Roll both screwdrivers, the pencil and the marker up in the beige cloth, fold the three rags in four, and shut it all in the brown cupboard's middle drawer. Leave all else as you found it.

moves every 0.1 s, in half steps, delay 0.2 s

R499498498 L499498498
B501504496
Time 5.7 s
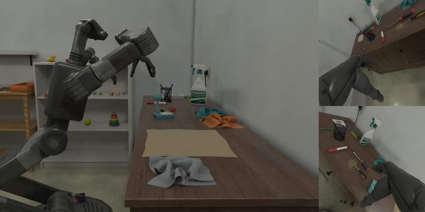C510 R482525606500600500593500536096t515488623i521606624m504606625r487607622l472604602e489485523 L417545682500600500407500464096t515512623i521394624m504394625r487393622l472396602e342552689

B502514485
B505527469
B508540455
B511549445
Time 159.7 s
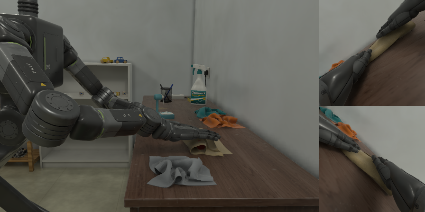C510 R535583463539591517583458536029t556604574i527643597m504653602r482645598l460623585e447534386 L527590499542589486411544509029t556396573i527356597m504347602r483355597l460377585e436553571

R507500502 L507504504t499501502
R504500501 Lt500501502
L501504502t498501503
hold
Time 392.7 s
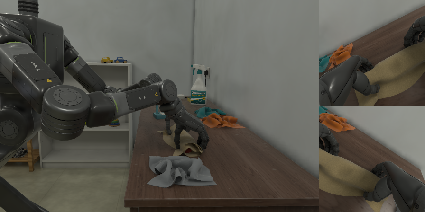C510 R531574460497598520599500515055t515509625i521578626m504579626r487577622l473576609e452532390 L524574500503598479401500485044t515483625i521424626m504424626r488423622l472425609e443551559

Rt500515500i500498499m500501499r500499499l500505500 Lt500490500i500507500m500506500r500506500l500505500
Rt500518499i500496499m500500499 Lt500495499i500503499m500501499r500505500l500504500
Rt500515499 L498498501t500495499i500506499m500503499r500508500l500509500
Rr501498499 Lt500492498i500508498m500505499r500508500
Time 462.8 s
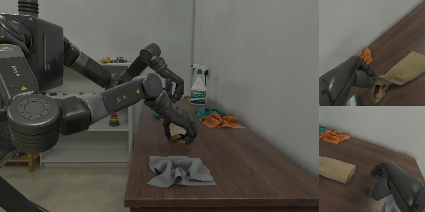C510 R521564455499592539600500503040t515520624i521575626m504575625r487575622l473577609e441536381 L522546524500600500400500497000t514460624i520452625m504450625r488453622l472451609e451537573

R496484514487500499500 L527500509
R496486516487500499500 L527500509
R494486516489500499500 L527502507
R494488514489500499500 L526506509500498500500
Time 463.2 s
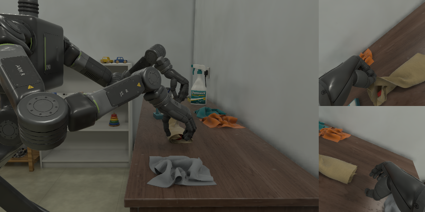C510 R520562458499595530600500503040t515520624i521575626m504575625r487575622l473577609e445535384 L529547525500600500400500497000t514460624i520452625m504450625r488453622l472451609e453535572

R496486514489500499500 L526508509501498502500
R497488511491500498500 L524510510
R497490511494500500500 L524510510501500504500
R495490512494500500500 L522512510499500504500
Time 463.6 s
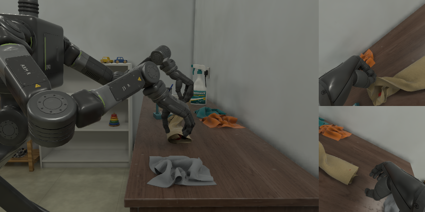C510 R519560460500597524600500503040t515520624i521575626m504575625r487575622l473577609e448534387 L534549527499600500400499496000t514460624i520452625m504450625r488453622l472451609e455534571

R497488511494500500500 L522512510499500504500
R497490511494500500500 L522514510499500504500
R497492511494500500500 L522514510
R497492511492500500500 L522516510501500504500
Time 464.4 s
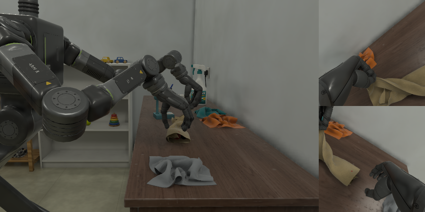C510 R519557464500599515600500503040t515520624i521575626m504575625r487575622l473577609e453533392 L543555531492600500400492497000t514460624i520452625m504450625r488453622l472451609e458531567

R498492509496500499500 L518516512
R498494509496500499500 L518520512501500504500
R498494509494500500500 L517518510501500504500
R500494508 L517516510499500504500
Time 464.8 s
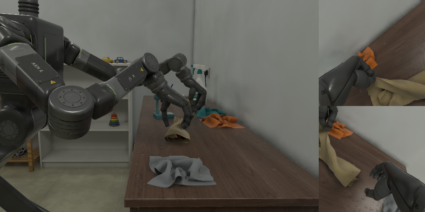C510 R519556465500599512600500503040t515520624i521575626m504575625r487575622l473577609e455532394 L547559533489599500401489497000t514460624i520453625m504450625r488453622l472451609e460529566

R500494506496500501500 L513514509
L510510507501500502500
R499496504 L505506505
hold
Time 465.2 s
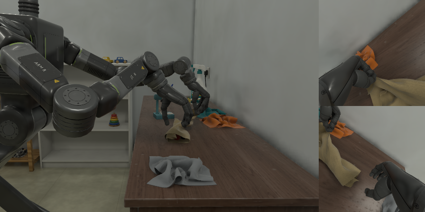C510 R519556467499600509600500503040t515520624i521575626m504575625r487575622l473577609e456532396 L550562535486599500401486497000t514460624i520453625m504450625r488453622l472451609e461527564

R498498501
hold
hold
hold
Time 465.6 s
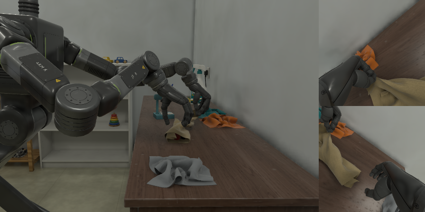C510 R519556467499600509600500503040t515520624i521575626m504575625r487575622l473577609e457532396 L551563535486599500401486497000t514460624i520453625m504450625r488453622l472451609e461527563

hold
R497498503499500498500 L496496501
R495498504500500494500 L494492502498500499500
R490500509501498489500 L490488503
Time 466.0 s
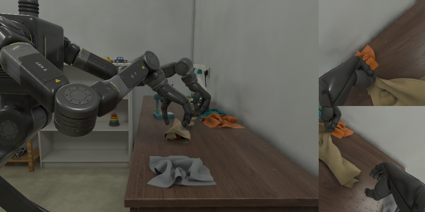C510 R519556467499600509600500503040t515520624i521575626m504575625r487575622l473577609e457532396 L551563535486599500401486497000t514460624i520453625m504450625r488453622l472451609e461527563

R489500512500500485500 L488482501497500497500
R486500516501500483500 L484478502495500495500
R484500517503500480500 L483476505495500495500e489504526
R482502518503498480500 L481476506495500495500
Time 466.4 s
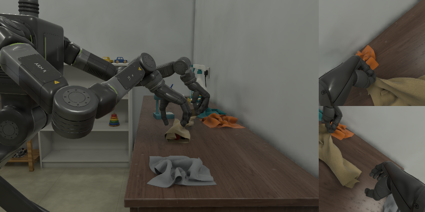C510 R518556468507599509600493503040t515520624i521575626m504575625r487575622l473577609e455534396 L549560535488599498401488497000t514460624i520453625m504450625r488453622l472451609e460528566

R483502520502498479500 L482476503495500495500
R485502519502500479500 L482476503495500495500
R485502519502500479500 L483476505495500495500
R484502517503500480500 L483474505495500495500
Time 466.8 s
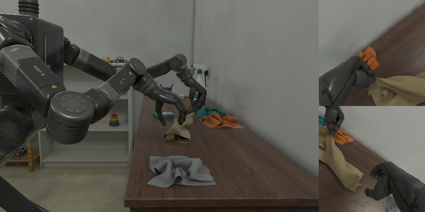C510 R515557473522597511597478504040t515520624i521575626m504575625r487575622l473577609e452538395 L546556536492599494400491497000t514460624i520453625m504450625r488453622l472451609e458530570

R482502518503498480500e485514500 L483476505495498495500
R482504518502498479500e485514500 L482474503495498495500
R485504519502498479500 L482474503495500495500
R484504517502500479500 L482476503495500495500
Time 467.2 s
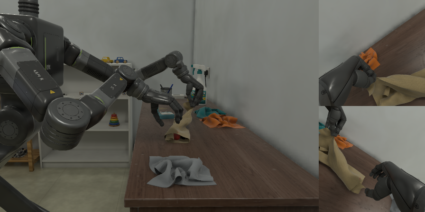C510 R513557476535593513593464504040t515520624i521575626m504575625r487575622l473577609e449541395 L543551537495599491400495497000t514460624i520453625m504450625r488453622l472451609e455531574

R485502519502500479500 L483476505496500495500
R484502517503500480500 L483478505496500495500
R487502514504500484500 L486480502496500495500
R490502509503500489500 L490484501
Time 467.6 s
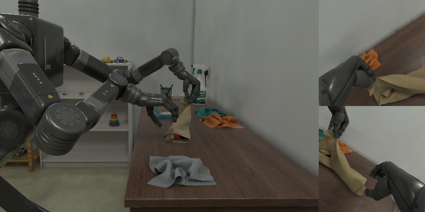C510 R511558479546588514588453504040t515520624i521575626m504575625r487575622l473577609e446545397 L540548537498599488400498497000t514460624i520453625m504450625r488453622l472451609e453532577

R493500506502500491500 L492488500498500499500
hold
hold
hold
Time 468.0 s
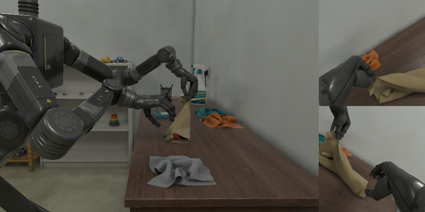C510 R510558481552584516585447503040t515520624i521575626m504575625r487575622l473577609e444547397 L539545537500599486400500497000t514460624i520453625m504450625r488453622l472451609e452532578

hold
hold
hold
hold
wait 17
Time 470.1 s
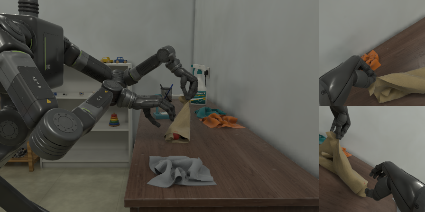C510 R510558481552584515584447503040t515520624i521575626m504575625r487575622l473577609e444547397 L539545537500599486400499497000t514460624i520453625m504450625r488453622l472451609e452532578

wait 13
R499502502t500495500i500504500m500504500r500504500l500505500
R499504504499500498500i500505500m500505500r500505500
R501510512499500496500
R502514516498500494500t500498500
R504518522498500494500
R505520524500502492500
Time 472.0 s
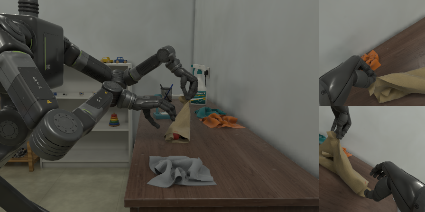C510 R510560483554583515583445503049t515515624i521579626m504579625r487580622l473582609e444548399 L539545537500599486400499497000t514460624i520453625m504450625r488453622l472451609e452532578

R503522526500502492500e501512525
R503524526498502492500
R505522526498500492500
R505524526500500492500
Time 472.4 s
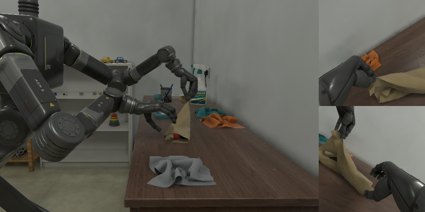C510 R512565488558580513581441503050t515515624i521579626m504580625r487580622l473582609e443551404 L539545538500599486400499497000t514460624i520453625m504450625r488453622l472451609e452532578

R504522522500502492500
R503516518500502494500
R502510514499500496500
R500506508499500496500
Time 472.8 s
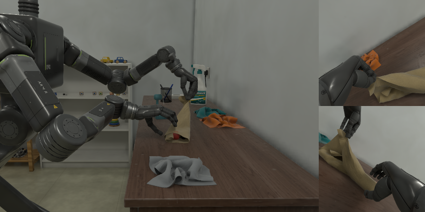C510 R513569492562577513578437503050t515515624i521579626m504580625r487580622l473582609e443553409 L539545538500599486400499497000t514460624i520453625m504450625r488453622l472451609e452532578

R499504504
hold
hold
hold
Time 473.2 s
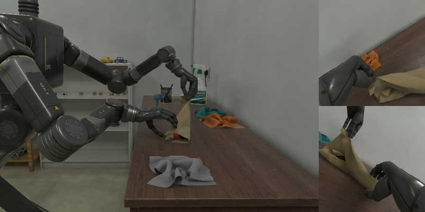C510 R513570494564576512577436503050t515515624i521579626m504580625r487580622l473582609e443554410 L539545538500599486400499497000t514460624i520453625m504450625r488453622l472451609e452532578

R504500499
R508500498t500499500
R512500499
R512500499
R515500500
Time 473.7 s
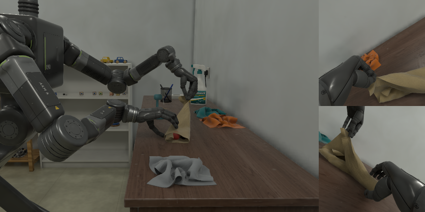C510 R515571494563576512577436503049t515515624i521579626m504580625r487580622l473582609e443554411 L539545538500599486400499497000t514460624i520453625m504450625r488453622l472451609e452532578

R514500498t500498500
R514500498
R512500499
R515500500t499497500
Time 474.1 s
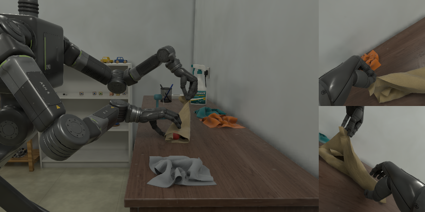C510 R518571494563576512577436503049t516515624i521579626m504580625r487580622l473582609e444553411 L539545538500599486400499497000t514460624i520453625m504450625r488453622l472451609e452532578

R514500498e511492501
R514500498
R512500499
hold
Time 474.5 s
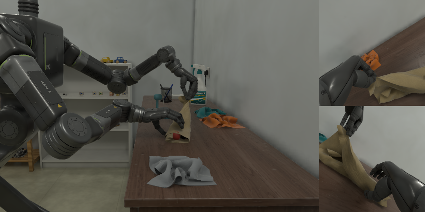C510 R520570494563576512577436503050t515514624i521579626m504580625r487580622l473582609e446552412 L539545538500599486400499497000t514460624i520453625m504450625r488453622l472451609e452532578

hold
hold
Rt499498501
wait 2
R501502498
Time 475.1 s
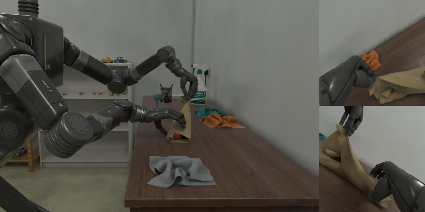C510 R521570494563576512577436503050t515514625i521579626m504580625r487580622l473582609e446552412 L539545538500599486400499497000t514460624i520453625m504450625r488453622l472451609e452532578

hold
R506498498
R506494498
R506490498t499498500
R501486498t499499499
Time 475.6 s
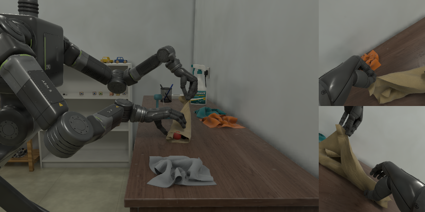C510 R522570494563577512577436503051t515513625i521579626m504580625r487580622l473582609e446551412 L539545538500599486400499497000t514460624i520453625m504450625r488453622l472451609e452532578

R499482498
R498482499
R498484499t500501500
R498484499t500502500
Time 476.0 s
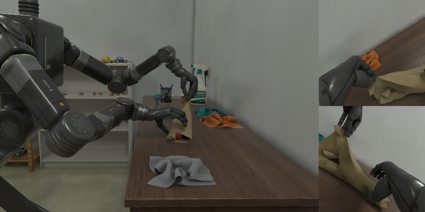C510 R523568494563576512577436503053t514512624i521579626m504580625r487580622l473582609e447551412 L539545538500599486400499497000t514460624i520453625m504450625r488453622l472451609e452532578

R498484499
R498486499t501502500
Rt501502500
Rt501502500
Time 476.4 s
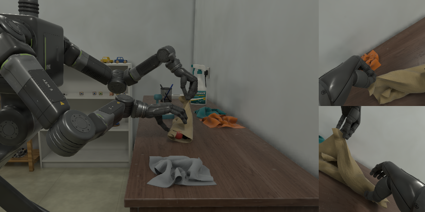C510 R522565494563576512577436503052t514513624i521579626m504580625r487580622l473582609e447551412 L539545538500599486400499497000t514460624i520453625m504450625r488453622l472451609e452532578

Rt500502500
Rt500502500
hold
hold
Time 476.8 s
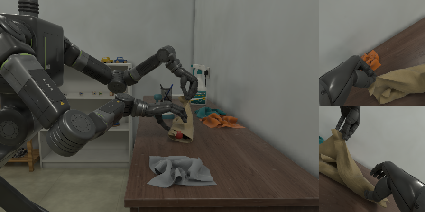C510 R522565494563576512577436503050t515514624i521579626m504580625r487580622l473582609e447550412 L539545538500599486400499497000t514460624i520453625m504450625r488453622l472451609e452532578

R502498499500500508500
R504498499501500516500
R506498498500500523500e520482505
R506500498499500525500
R506500500499500527500
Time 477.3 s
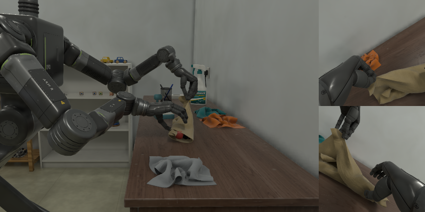C510 R523565494558580512581441503050t515515624i521579626m504580625r487580622l473582609e449549412 L539545538500599486400499497000t514460624i520453625m504450625r488453622l472451609e452532578

R506502500499500527500
R506502500499500527500t499501500
R506500498499500525500
R506500498499500525500
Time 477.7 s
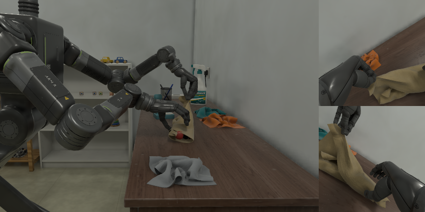C510 R524567494541591512591459503050t515515624i521579626m504580625r487580622l473582609e453546414 L539545538500599486400499497000t514460624i520453625m504450625r488453622l472451609e452532578

R506500498501500525500
R504500499501500516500
R502500499500500508500
R499498498t500499500
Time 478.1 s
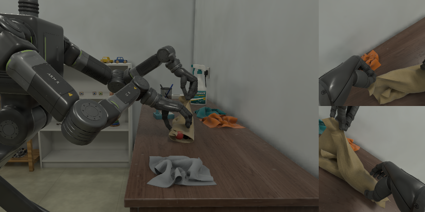C510 R525567494527596512596472503049t515515624i521579626m504580625r487580622l473582609e456543416 L539545538500599486400499497000t514460624i520453625m504450625r488453622l472451609e452532578

hold
hold
hold
hold
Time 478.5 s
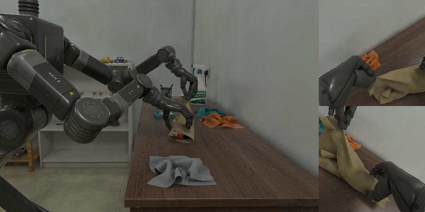C510 R525567494525596511597474503050t515514624i521579626m504580625r487580622l473582609e456543417 L539545538500599486400499497000t514460624i520453625m504450625r488453622l472451609e452532578

R499498498
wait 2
R499498498
hold
Rt500501500
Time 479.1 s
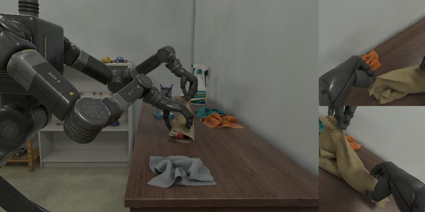C510 R525567494525596511597474503051t515514624i521579626m504580625r487580622l473582609e456543417 L539545538500599486400499497000t514460624i520453625m504450625r488453622l472451609e452532578

hold
Rt501501500
R499500498500500508500
R499502498499500517500
R501502498500500521500e519482509
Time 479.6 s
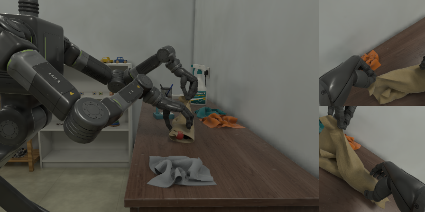C510 R525568494522597511597477503050t516514624i521579626m504580625r487580622l473582609e456543417 L539545538500599486400499497000t514460624i520453625m504450625r488453622l472451609e452532578

R502502499500500521500t499500500
R502502499498500521500
R500500500500500521500
R499500498500500515500
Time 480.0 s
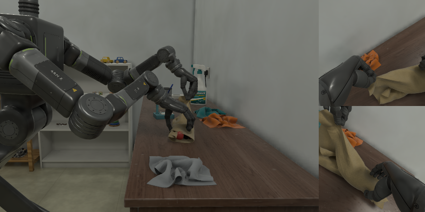C510 R525569494508599510600492503050t515514624i521579626m504580625r487580622l473582609e459540419 L539545538500599486400499497000t514460624i520453625m504450625r488453622l472451609e452532578

hold
R498498499
hold
hold
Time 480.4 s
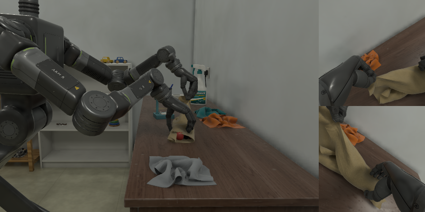C510 R525569494503599510600496503050t515514624i521579626m504580625r487580622l473582609e460539420 L539545538500599486400499497000t514460624i520453625m504450625r488453622l472451609e452532578

hold
Rt500503500i500497500m500498500r500497500l500497500
Rt500505500i500495500m500495500r500495500l500495500
Ri500495500r500495500l500495500
Rt500505500i500494500m500495500r500494500l500495500
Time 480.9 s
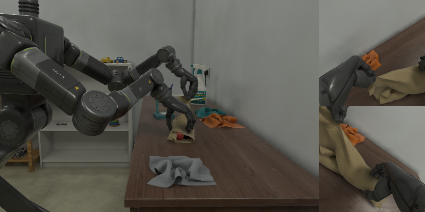C510 R525569494503599510600496503044t515517624i521576626m504576625r487576622l473578609e460539420 L539545538500599486400499497000t514460624i520453625m504450625r488453622l472451609e452532578

Rt500504500i500494500m500495500r500494500l500495500
Rt500504500i500494500m500495500r500494500l500495500
Rt500504500i500494500m500495500r500494500l500495500
Rt500505500i500494500m500495500r500494500l500495500
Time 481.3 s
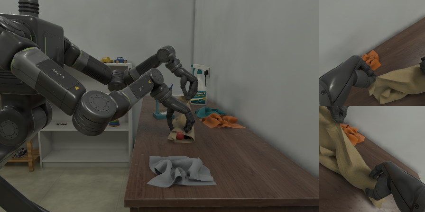C510 R525569494503599510600496503033t515521625i521569626m504571625r487569622l473572609e460539420 L539545538500599486400499497000t514460624i520453625m504450625r488453622l472451609e452532578

Rt500505500i500494500m500495500r500494500l500495500
Rt500505500i500494500m500495500r500494500l500495500
Rt500506500i500494500m500495500r500494500l500495500
Rt500507500i500494500m500495500r501493499l500495500
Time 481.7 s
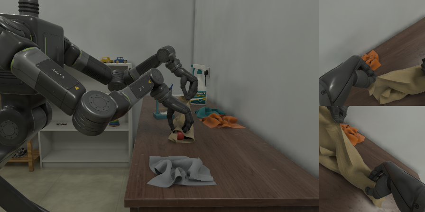C510 R525569494503599510600496503024t515524625i521562626m504565625r487563622l472566609e460539420 L539545538500599486400499497000t514460624i520453625m504450625r488453622l472451609e452532578

Rt500508499i500493499m500495500r501493499l500495500
Rt499503499i500493499m500495500r501493499l500495500
Ri500493500m500494500r500493499l500495500
Rt499504499i500493500m500494500r500493499l500495500
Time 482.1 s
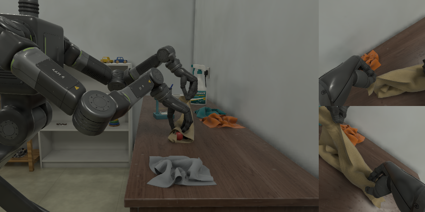C510 R525568494504599510600496503020t516524626i521557626m504562626r488558622l472560609e461539420 L539545538500599486400499497000t514460624i520453625m504450625r488453622l472451609e452532578

Ri500492498m500494499r500494499l500495500
Rm500493499r500494500l500495500
Rm500493499r500494500l500495500
Rl500495500
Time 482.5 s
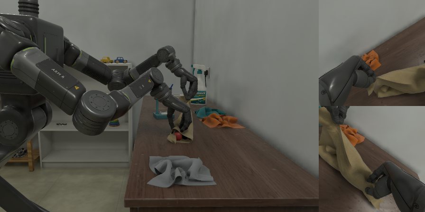C510 R525568494504599510600496503015t515522626i521550625m504555626r487551622l472553609e461539420 L539545538500599486400499497000t514460624i520453625m504450625r488453622l472451609e452532578

Rm500493499
Rt500513498m500497499
Rt500520496i499495498m500495497
Rt501525493i499492497m501494496
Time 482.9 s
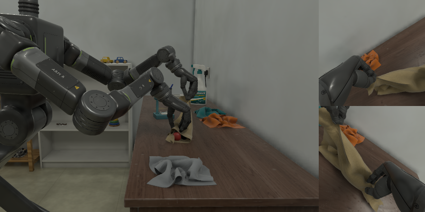C510 R525568494504599510600496503013t516523625i521549625m504553627r487548622l472549609e461539420 L539545538500599486400499497000t514460624i520453625m504450625r488453622l472451609e452532578

Rt501524493i499491497m501493496
hold
Rt500519494m500492497
R498506499t500519494i498493497
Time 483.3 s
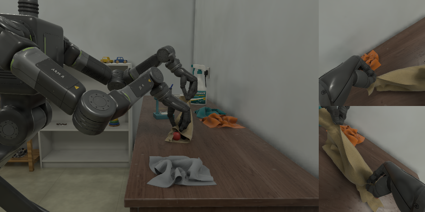C510 R525568494504599511600496503003t517531624i521546624m504553626r487548622l472549609e461539420 L539545538500599486400499497000t514460624i520453625m504450625r488453622l472451609e452532578

R498504499t500520494
R497500497i499492497m501492497
R495498497
R495498497
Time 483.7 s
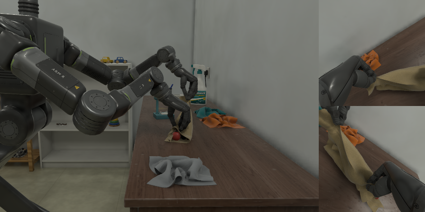C510 R525567494504599511600496503001t517534624i521547625m503551626r487547622l472549609e461538420 L539545538500599486400499497000t514460624i520453625m504450625r488453622l472451609e452532578

R495496497t500518494i498490496m501493497
R497494497
R497494497t500518494
R498494499
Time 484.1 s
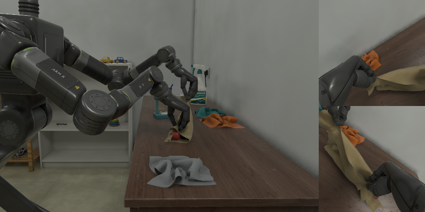C510 R525567494503599510600496503000t517534624i522547625m504549626r487547622l472549609e461538420 L539545538500599486400499497000t514460624i520453625m504450625r488453622l472451609e452532578

R498494499
R498494499m501496498
R498494499
hold
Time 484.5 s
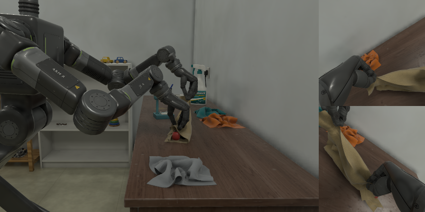C510 R524566494503599510600496503000t517535624i522547625m504547625r487547622l472549609e461538420 L539545538500599486400499497000t514460624i520453625m504450625r488453622l472451609e452532578

R498496499
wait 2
R498498499
hold
R496498499
hold
